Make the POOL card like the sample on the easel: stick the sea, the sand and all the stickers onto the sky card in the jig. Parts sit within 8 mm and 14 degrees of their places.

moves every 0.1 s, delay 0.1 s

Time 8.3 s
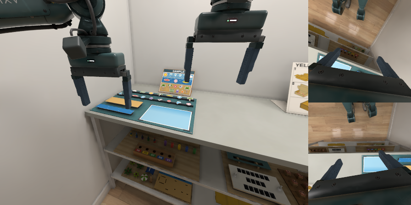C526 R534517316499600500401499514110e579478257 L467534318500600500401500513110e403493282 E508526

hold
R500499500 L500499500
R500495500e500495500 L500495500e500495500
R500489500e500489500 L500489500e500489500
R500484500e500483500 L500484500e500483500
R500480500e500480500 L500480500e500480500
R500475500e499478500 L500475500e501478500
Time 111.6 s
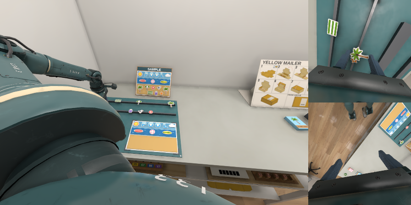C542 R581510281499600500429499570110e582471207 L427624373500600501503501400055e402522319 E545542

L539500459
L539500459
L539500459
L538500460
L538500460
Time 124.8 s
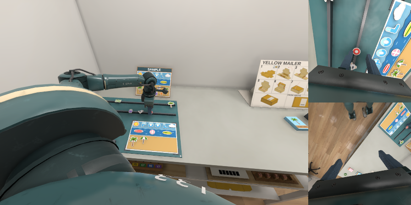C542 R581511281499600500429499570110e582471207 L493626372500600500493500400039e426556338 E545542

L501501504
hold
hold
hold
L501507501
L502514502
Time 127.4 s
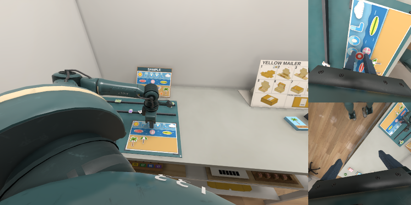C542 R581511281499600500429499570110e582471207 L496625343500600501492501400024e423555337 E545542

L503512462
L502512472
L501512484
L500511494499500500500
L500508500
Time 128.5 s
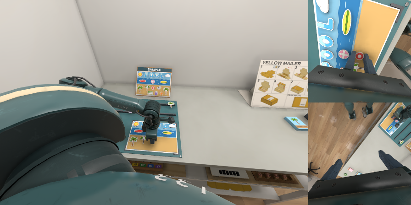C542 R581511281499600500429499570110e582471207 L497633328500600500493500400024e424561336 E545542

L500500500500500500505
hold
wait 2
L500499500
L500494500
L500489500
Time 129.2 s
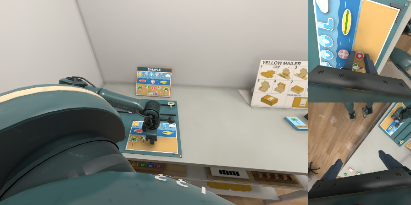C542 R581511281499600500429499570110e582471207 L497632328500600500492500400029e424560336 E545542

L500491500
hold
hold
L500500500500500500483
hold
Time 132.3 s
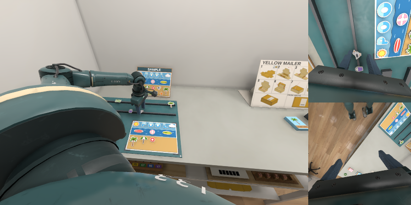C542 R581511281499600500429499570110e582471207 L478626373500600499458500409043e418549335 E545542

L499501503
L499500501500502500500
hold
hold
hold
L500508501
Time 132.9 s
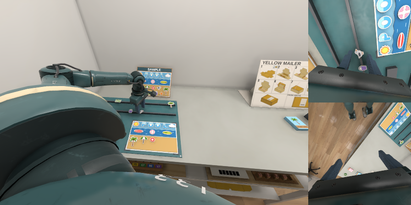C542 R581511281499600500429499570110e582471207 L478626375500600500451500413043e418549335 E545542

L500514501
L500513500
L501507500
L500503500
hold
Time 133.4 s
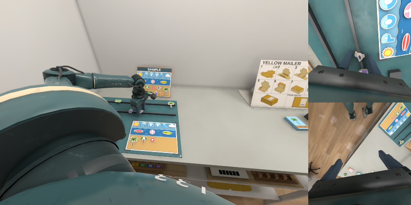C542 R581511281499600500429499570110e582471207 L478631375500600500451500413043e419551335 E545542

hold
L500500501500500500483
hold
hold
hold
L500499500
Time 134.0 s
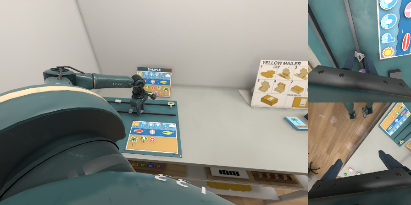C542 R581511281499600500429499570110e582471207 L478631375500600500451500413029e419551335 E545542

L500493500
L501486498
L508485487
L517488474
L524494464
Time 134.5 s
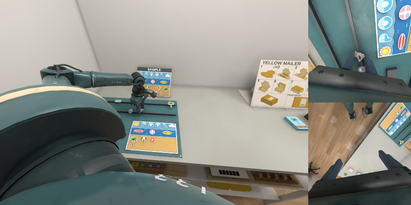C542 R581511281499600500429499570110e582471207 L480626371500600500451500413029e418549335 E545542

L527498458e505504503
L529500454e510508505
L529499454
L529501455
L529503456
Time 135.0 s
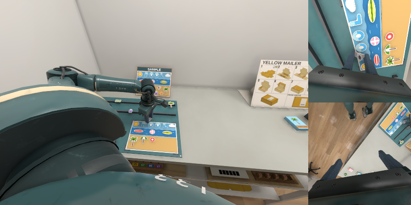C542 R581511281499600500429499570110e582471207 L493624351500600500451500413029e421552336 E545542

L527506458
L524510462
L520512469
L515512477
L508512487
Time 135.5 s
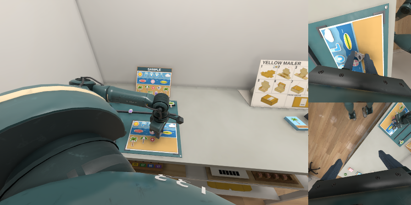C542 R581511281499600500429499570110e582471207 L506628331500600500451500413029e432564339 E545542

L503512495
L500509500
L500505500
hold
hold
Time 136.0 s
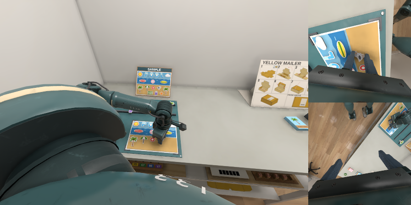C542 R581511281499600500429499570110e582471207 L509633328500600500451500413029e435568338 E545542

hold
L500500501500500500504
hold
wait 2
L500497500
L499491500
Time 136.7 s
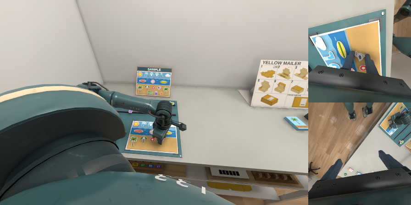C542 R581511281499600500429499570110e582471207 L509633328500600500451500413033e435568338 E545542

L499490500500500500482
L500494500
hold
hold
L500502500
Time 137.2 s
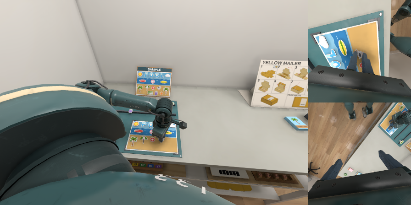C542 R581511281499600500429499570110e582471207 L508630328500600500451500413015e435567338 E545542

L500506500
L500509500
L500508500
hold
L500504500
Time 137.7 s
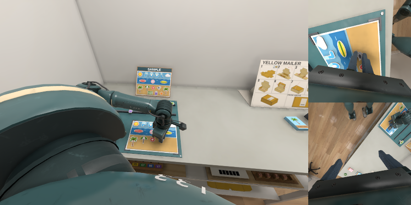C542 R581511281499600500429499570110e582471207 L509632328500600500451500413015e435568338 E545542

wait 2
L500497500
L500489501500500500540
L503481511500500500540
L507479523500499500540
L510485537500496500540
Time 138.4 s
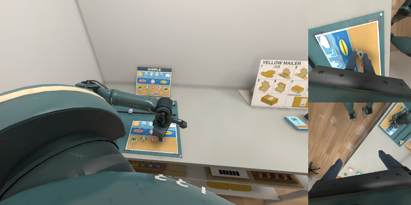C542 R581511281499600500429499570110e582471207 L509627331500600500451500413029e435565339 E545542

L513493546500492500537
L514499550500490500500
L515500551500489500500
L514500551500489500500
L514500551501489500500
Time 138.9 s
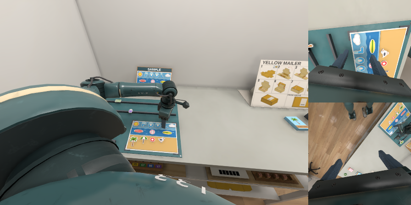C542 R581511281499600500429499570110e582471207 L515624352500600500464500407069e441565341 E545542

L514500551501490500500
L514501550501490500500
L514502549501489500500
L513502546501489500500
L511502537501490500500
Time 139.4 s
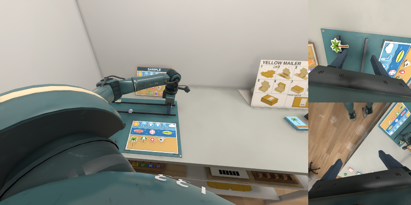C542 R581511281499600500429499570110e582471207 L523625381500600499484499401070e460566344 E545542

L508503527501490500500
L505503516501489500500
L502501509501490500500
L501500504501494500500
hold
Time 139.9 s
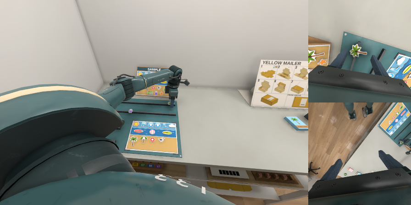C542 R581511281499600500429499570110e582471207 L526626391500600500502500400070e468565345 E545542

hold
hold
L501503502500498500500
L502506504500497500500
L503509503
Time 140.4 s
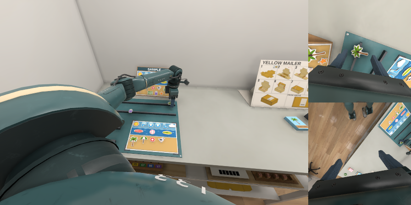C542 R581511281499600500429499570110e582471207 L526627392500600500505500400070e469565344 E545542

L502509501500499500500
L500508500
L500506500
hold
hold
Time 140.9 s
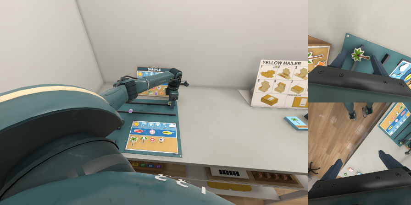C542 R581511281499600500429499570110e582471207 L527630393500600500506500400070e471566344 E545542

L500500499500500500483
hold
hold
hold
L499499502
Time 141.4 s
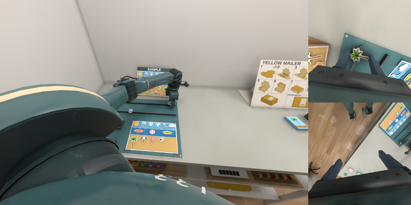C542 R581511281499600500429499570110e582471207 L527630393500600500506500400055e470566344 E545542

L500493501
L500486498
L499485485
L497488469
L495494455
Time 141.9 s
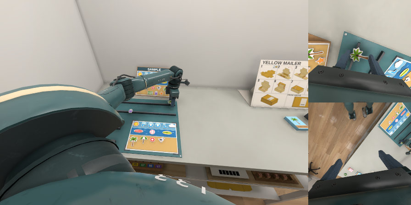C542 R581511281499600500429499570110e582471207 L526625388500600500506500400055e467565344 E545542

L494498448499501500500
L494500444
L494500443
L494500443500501500500
L495501444
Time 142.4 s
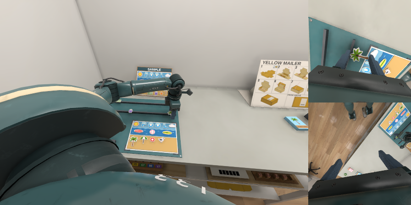C542 R581511281499600500429499570110e582471207 L524624358500600501505501400055e450568342 E545542

L495502444
L495503445
L495506448499501500500
L495510453
L496513461
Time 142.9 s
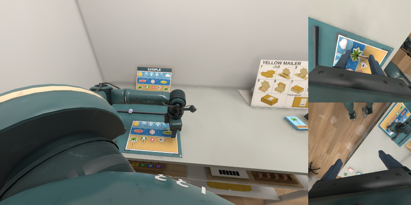C542 R581511281499600500429499570110e582471207 L521627331500600501504501400055e446572340 E545542

L498513471
L499512485
L499512495
L500509500
L501505500
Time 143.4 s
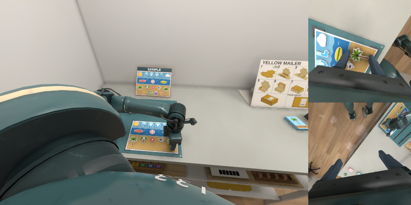C542 R581511281499600500429499570110e582471207 L520633323500600500503500400055e447576338 E545542

hold
L500501500
hold
hold
L500500501500500500504
hold
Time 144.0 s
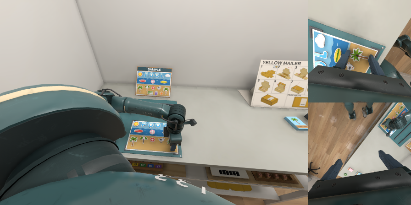C542 R581511281499600500429499570110e582471207 L521633323500600500503500400059e447576338 E545542

L500499500
L500494500
L500489500500500500482
L500491500
hold
